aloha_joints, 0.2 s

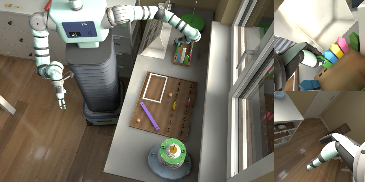R joints 33 13 -23 119 58 -139 88, 456 -100 238, 0 0 -100, 100 0 0, 81, tips 13 -10 103, 18 89 104, 3 90 105. L joints -41 57 34 64 135 -141 -111, -54 649 100, -10 3 -99, 38 92 -1, 2, tips 13 -32 104, 18 -47 105, 4 -46 105. Torso joints 313. Base. Camera 1124 334 1405, -52 -1 -85, 3 100 -3
[-0.716, 0.998, 0.588, 1.119, 2.349, -2.463, -1.940, 0.03, 0.013, -0.032, 0.104, 0.018, -0.047, 0.105, 0.004, -0.046, 0.105, 0.584, 0.221, -0.409, 2.076, 1.009, -2.419, 1.543, 1.00, 0.013, -0.010, 0.103, 0.018, 0.089, 0.104, 0.003, 0.090, 0.105, 0.313, 0.000, 0.000, 0.000]

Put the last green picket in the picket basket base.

[-0.710, 1.003, 0.566, 1.107, 2.330, -2.429, -1.968, 0.00, 0.014, -0.042, 0.101, 0.017, -0.042, 0.103, 0.004, -0.043, 0.104, 0.584, 0.221, -0.409, 2.076, 1.009, -2.418, 1.542, 1.00, 0.013, -0.010, 0.103, 0.018, 0.089, 0.104, 0.003, 0.090, 0.105, 0.313, 0.000, 0.000, 0.000]
